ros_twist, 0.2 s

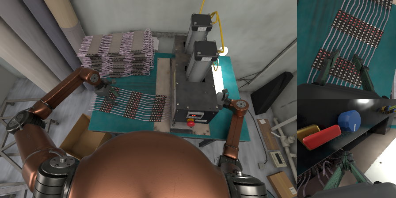R 595 -294 830, 51 78 -35, 84 -54 0, 0. L 516 254 824, 1 -32 -95, -100 0 -1, 57. Camera 85 3 1692, 46 3 -89, 7 -100 0

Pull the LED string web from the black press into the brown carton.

right_twist: {linear: {x: -0.031, y: -0.076, z: 0.014}, angular: {x: 0.00, y: 0.00, z: 0.00}}
right_gripper: {position: 0.000}
left_twist: {linear: {x: 0.003, y: 0.078, z: 0.000}, angular: {x: 0.00, y: 0.00, z: 0.00}}
left_gripper: {position: 0.057}
